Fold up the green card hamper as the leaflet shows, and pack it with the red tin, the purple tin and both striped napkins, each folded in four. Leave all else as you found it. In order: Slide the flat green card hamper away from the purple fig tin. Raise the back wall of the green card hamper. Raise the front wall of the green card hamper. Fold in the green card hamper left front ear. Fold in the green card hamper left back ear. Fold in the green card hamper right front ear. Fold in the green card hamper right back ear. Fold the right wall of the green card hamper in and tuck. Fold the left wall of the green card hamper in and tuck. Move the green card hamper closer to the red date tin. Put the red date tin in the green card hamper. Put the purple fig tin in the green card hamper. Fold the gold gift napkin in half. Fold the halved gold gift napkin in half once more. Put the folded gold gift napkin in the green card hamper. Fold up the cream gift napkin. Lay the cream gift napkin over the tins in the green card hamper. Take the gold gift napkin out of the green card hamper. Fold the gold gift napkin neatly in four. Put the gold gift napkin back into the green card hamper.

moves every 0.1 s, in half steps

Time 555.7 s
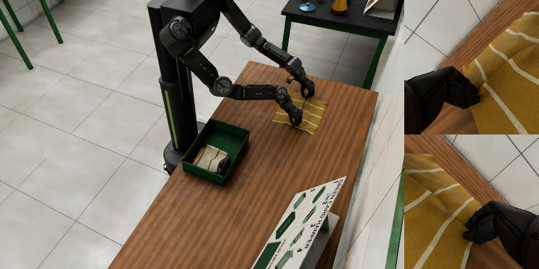C549 R597813543501600499589499455005t512527605i517545605m503543606r489543602l476543592e504747541 L620813588502600499411502546002t512471605i518458605m503455605r489458602l477456592e548756654

Rt500507500i500495500m500494500r500495500 Lt500494500m500505500r501505500
Rt500507499i500495499 Lt500497500i500504499m500505500
Rt500508499i500495498 Lm500506500
Ri500498499 Lt501491497i499502499m501502499
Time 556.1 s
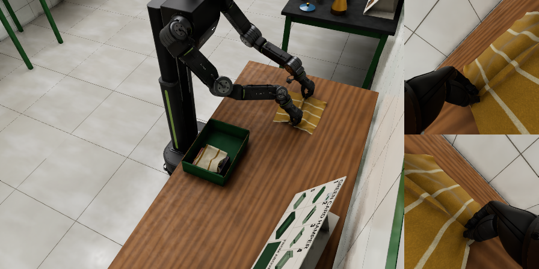C549 R597813543501600499589499455000t512529606i518542605m503540606r489538602l477540592e504747541 L620812588502600499411502546000t512471606i518458605m503460606r490462602l477460592e548756654

Rt501512497i500496499m500496498 Lt501485496i499506498m501502498
Rt501516495i499493498m501495497 Lt502482495i499507498m501503498
hold
Rt501515495
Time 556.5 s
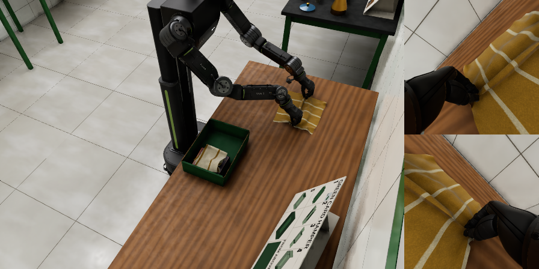C549 R597813543501600499589499455000t513531605i517541605m504540606r489538602l477540592e504747541 L620812588502600499411503546000t512468606i518456606m504458606r490462602l477460592e548756654

Rm500495498
R499502498 L498502501
R497490499 L498490501
R497476499499500498500 L498476501
R497456499e492494473 L496456501499500498500
R496440501499500496500 L494438502497500497500
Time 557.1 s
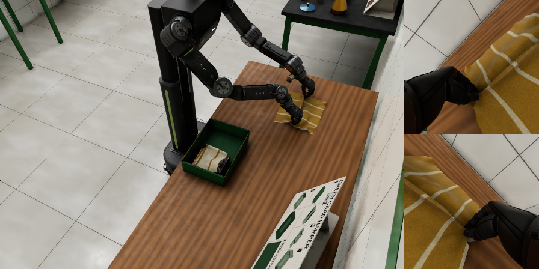C549 R597810542501600499589498454000t513531605i517541605m503539606r489538602l477540592e503748540 L621810588502600499411502546000t512467605i518457606m504458606r490462602l477460592e548756655

R492428501498500494500 L491428504496500495500
R491422504497500493500 L491422504496500495500
R487420501497500493500 L490420502497500493500
R487420501497500493500 L488420502497500493500e507494523
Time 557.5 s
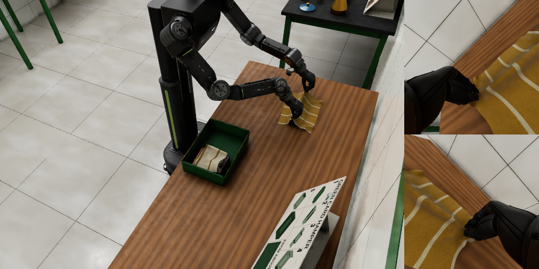C549 R596798542505600498589494454000t513531605i517541605m503539606r489538602l477540592e500747534 L619798588505600497411506546000t512467605i518457606m504458606r490462602l477460592e548757659

R482422503496500491500 L482422503496500491500
R474424504494500490500 L472424504495500491500
R462428508494500490500 L462428508494500490500
R452434510493500488500 L452432510493500488500
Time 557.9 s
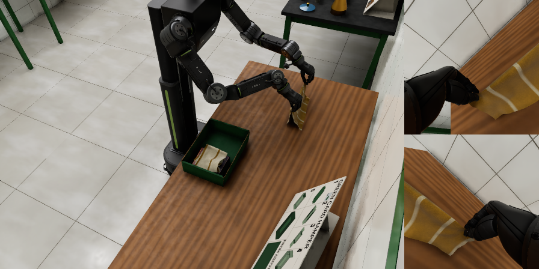C549 R593786543511599495588488455000t513531605i517541605m503539606r489538602l477540592e496747529 L616786589510599494412512545000t512467605i518457606m504458606r490462602l477460592e548757663

R442442511493500488500e457504465 L443444513493500488500
R435454514493500488500 L435454514493500488500
R427468517493500488500 L427470517495500487500
R422482519494500490500 L422482519496500489500
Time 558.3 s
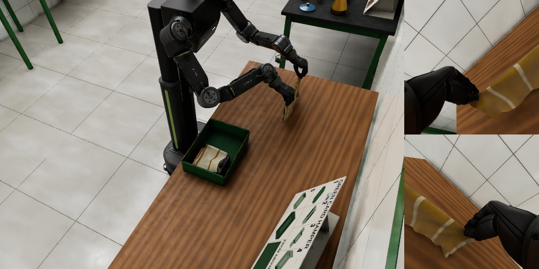C549 R584778545518598491587480455000t513531605i517541605m503539606r489538602l477540592e488748524 L607778591518598491413520545000t512467605i518457606m504458606r490462602l477460592e543759669

R418492521496500489500 L420492520496500489500
R418500521496500491500 L418498521494502490500
R418504521496500491500 L419502523495502491500
R421506522495500491500e441514486 L419504523495500491500
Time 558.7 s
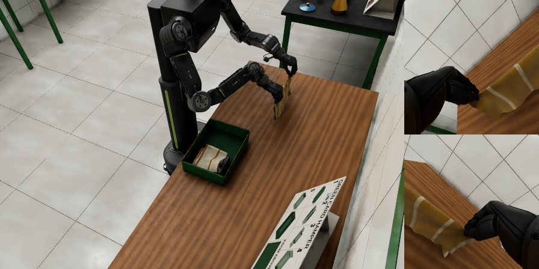C549 R571777548523597489586474456000t513531605i517541605m503539606r489538602l477540592e478751522 L595777594524596488414527544000t512467605i518457606m504458606r490462602l477460592e534762676

R423506523495500493500 L425506522495500493500
R429508523495500493500 L431508522497500493500e450506538
R440508521498500494500 L440508521497500493500e458502535
R449508518498500494500 L449508518
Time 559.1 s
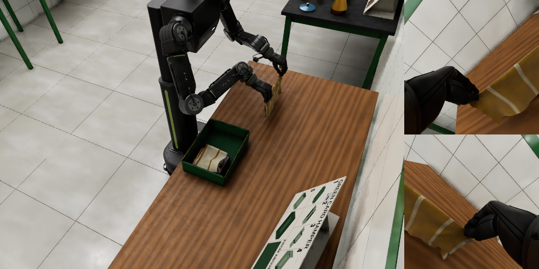C549 R560778551528595486585469457000t513531605i517541605m503539606r489538602l477540592e469753520 L584778598528595486416531544000t512467605i518457606m504458606r490462602l477460592e525764683

R466506511 L466506513
R481502507 L481502507499500498500
hold
hold
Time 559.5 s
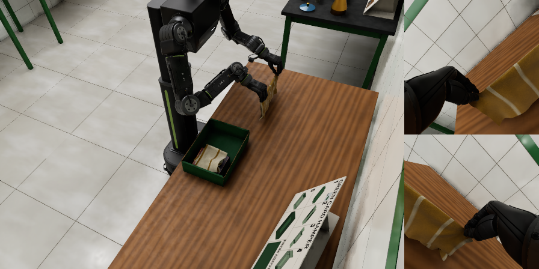C549 R556779553529595486584468457000t513531605i517541605m503539606r489538602l477540592e466754520 L580779599529594485416533543000t512467605i518457606m504458606r490462602l477460592e522764685

hold
hold
hold
L498500501
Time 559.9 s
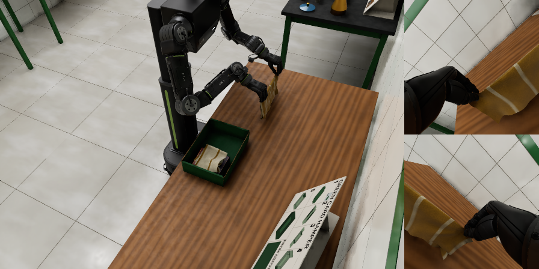C549 R556779553529595486584468457000t513531605i517541605m503539606r489538602l477540592e466754520 L580779599529594485416533543000t512467605i518457606m504458606r490462602l477460592e522764685

hold
hold
hold
hold
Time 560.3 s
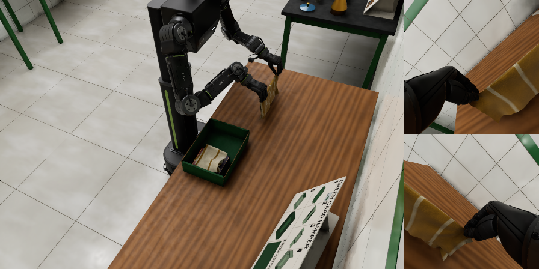C549 R556779553529595486584468457000t513531605i517541605m503539606r489538602l477540592e466754520 L580779599529594485416533543000t512467605i518457606m504458606r490462602l477460592e522764685

hold
hold
hold
hold
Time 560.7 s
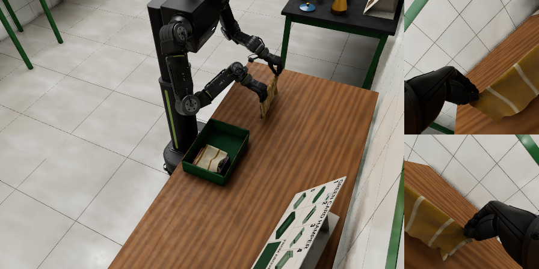C549 R556779553529595486584468457000t513531605i517541605m503539606r489538602l477540592e466754520 L580779599529595485416533543000t512467605i518457606m504458606r490462602l477460592e522764685

hold
hold
hold
hold
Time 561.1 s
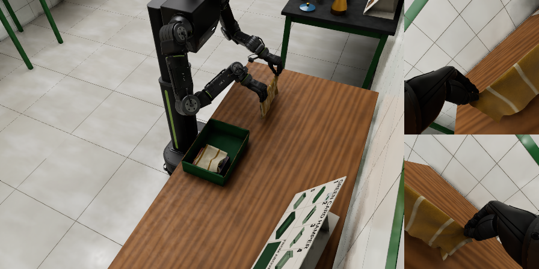C549 R556779553529595486584468457000t513531605i517541605m503539606r489538602l477540592e466754520 L580779599529595485416533543000t512467605i518457606m504458606r490462602l477460592e522764685

hold
hold
hold
hold
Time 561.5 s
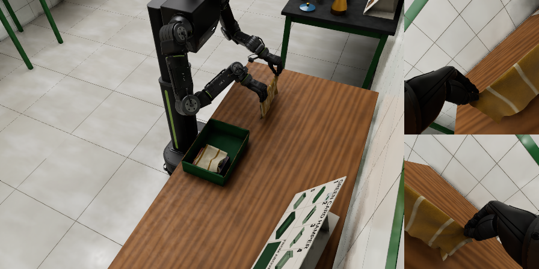C549 R556779553529595486584468457000t513531605i517541605m503539606r489538602l477540592e466754520 L580779599529595485416533543000t512467605i518457606m504458606r490462602l477460592e522764685

hold
hold
R494510502 L495510504
R491520504501500502500e484512515 L491520505501500502500
R489534504501500504500e479520523 L490534506501500504500
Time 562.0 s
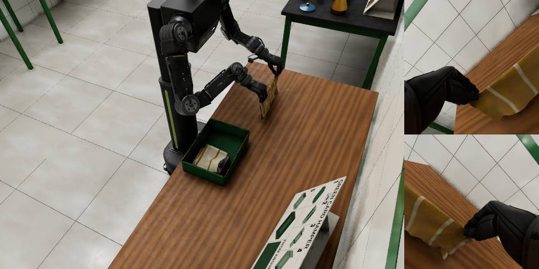C549 R556780553529595486584468457000t513531605i517541605m503539606r489538602l477540592e465754521 L579780599529595485416533543000t512467605i518457606m504458606r490462602l477460592e521764686

R491540504503500507500e481518524 L493540505503500507500
R504542499504500511500e499512515 L506540498506500510500
R518538491508500516500 L518538491508500516500
R530534484509500518500 L530534484509500518500
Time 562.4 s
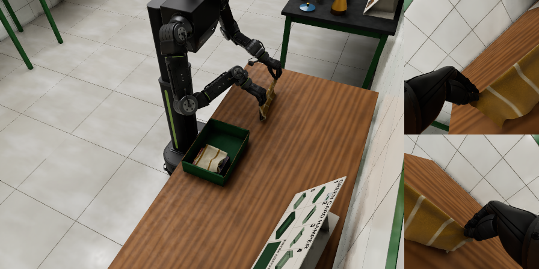C549 R556787553523596488586474456000t513531605i517541605m503539606r489538602l477540592e464757524 L579787599524596488414527544000t512467605i518457606m504458606r490462602l477460592e522764685

R538530481510500520500 L537530479510500520500
R540526480509500518500 L539526479510500520500
R540526480509500518500 L540524480509500518500
R538526481511500517500 L538526481509500518500
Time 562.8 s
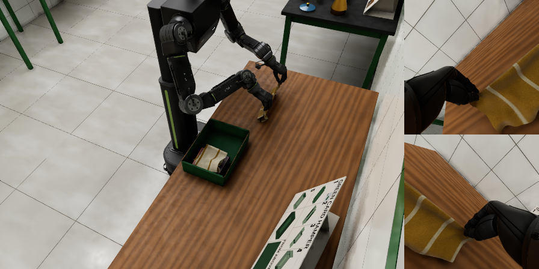C549 R562792550513599493588485455000t513531605i517541605m503539606r489538602l477540592e470756524 L585792596513599493412515545000t512467605i518457606m504458606r490462602l477460592e528764678

R536528482509500518500e545482495 L536530482509500518500
R534532483509500518500e545482495 L536532482509500518500
R534534483508500516500 L534534483508500516500
R533536481508500516500 L534534483508500516500
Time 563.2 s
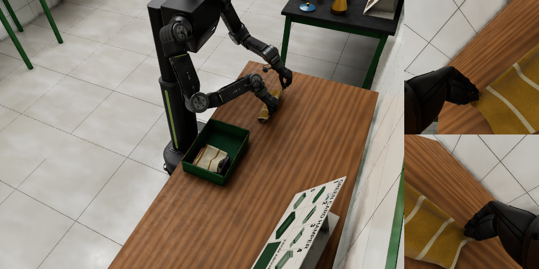C549 R568797547503600498589497454000t513531605i517542605m503539606r489538602l477540592e477754524 L591797593503600498411504546000t512467605i519457606m504458606r490462602l477460592e534764672

R532536483508500516500 L532536483508500516500
R530536484509500518500 L530536484509500518500
R530536484509500518500 L530538484509500518500
R528536485509500518500 L528536485509500518500
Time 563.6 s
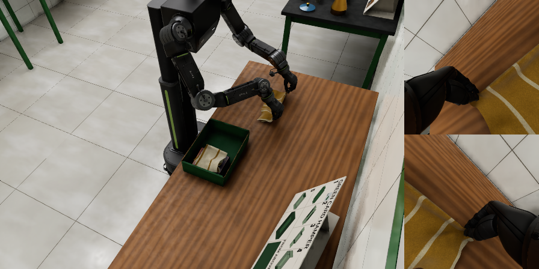C549 R573804545493600503589508455000t513531605i517542605m503539606r489538602l477540592e484753526 L596804591494600503411493546000t512467605i519457606m504458606r490462602l477460592e539762665

R528536485508500516500 L527534485508500516500
R525532486508500514500 L525532486508500514500
R520526490506500510500 L520528490507500512500
R512518493505500507500 L512518493
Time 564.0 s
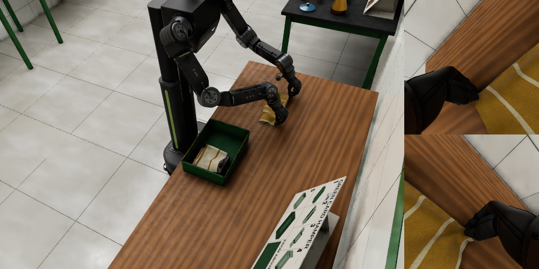C549 R577809542485598508588517455000t513531605i517542605m503539606r489538602l477540592e490751529 L600809589485598508412483545000t512466605i519457606m504458606r490462602l477460592e543760658

hold
R500502500
hold
hold
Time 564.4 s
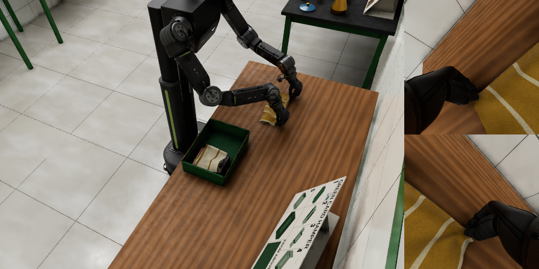C549 R578810542483598509587519455000t513531605i517542605m503539606r489538602l477540592e491751530 L601810588483598509413481545000t512466605i519457606m504458606r490462602l477460592e544759656

hold
R507498495501500502500 L509498496501500502500
R516496492501500504500 L518496491501500504500
R525494486502500506500 L525494488502500506500
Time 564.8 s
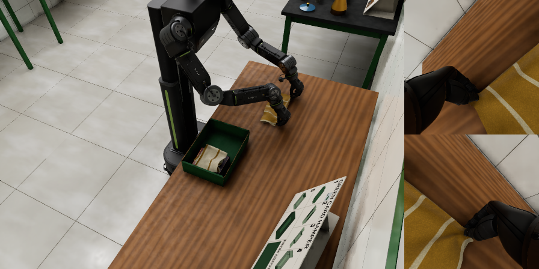C549 R579810541482598510587521455000t513531605i517542605m503539606r489538602l477540592e493750530 L603810587482598509413480545000t512466605i519457606m504458606r490462602l477460592e545759655

R530494484503500507500 L528494485503500507500
R532494483503500507500 L530494484503500507500e534470466
R530496484505500507500 L530496484505500507500e538466464
R530498484505500507500 L530498484505500507500e538464464
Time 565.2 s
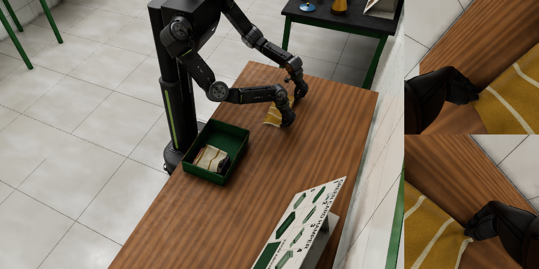C549 R584810539478597512586525456000t513532605i517542605m503539606r489538602l477540592e499747533 L607810585478597512414475544000t512466605i519457606m504458606r490462602l477460592e549755650

R528500485 L529500487e535464463
R529502487502500506500 L529502487502500506500e530464461
R525502486502500506500 L525502488502500506500
L516500492
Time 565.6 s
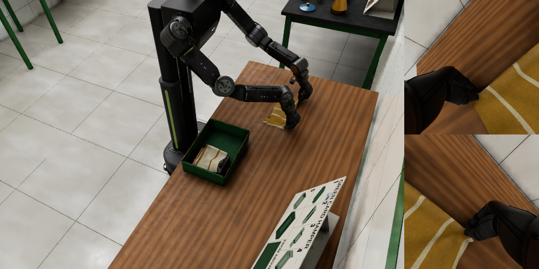C549 R589810536474596514585529457000t513532605i517542605m503539606r489538602l477540592e506743536 L612810582474596513415471544000t512466605i519457606m504458606r490462602l477460592e554749644

hold
hold
R498498501
hold
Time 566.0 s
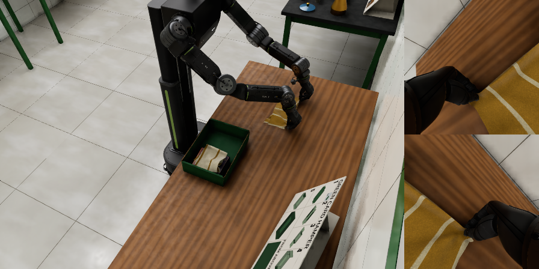C549 R589810536474596514585530457000t513532605i517542605m503539606r489538602l477540592e508741537 L613810582474596513415471544000t512466605i519457606m504458606r490462602l477460592e555748643

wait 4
R496496501
hold
R496496501
hold
hold
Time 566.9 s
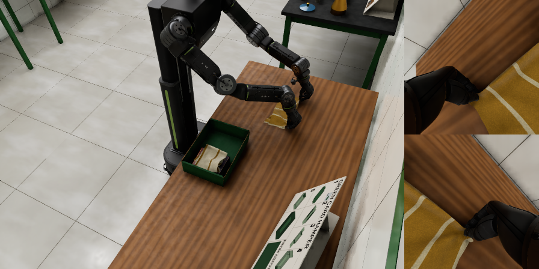C549 R590810536474596514585530457000t513532605i517542605m503539606r489538602l477540592e508741537 L613810582474596513415471544000t512466605i519457606m504458606r490462602l477460592e555748643

hold
Rt501511496i500495498m500499498r500502500l499502500 Lt501489496i499506498m500502498r499497500l499498500
R496496501t500499499i500507501m500510500r500508501l497512502 L498496501t501502499i499495501m499492500r499490501l498492501
R496494501t500486499i500518501m500519501r499526502l498522501 L498494501t500515500i499483501m500479501r498474502l499479501
R496490501t500481500i500518500m500520500r500522501l500523500 L498490501t500520499i499479500m500479499r499475501l500478500
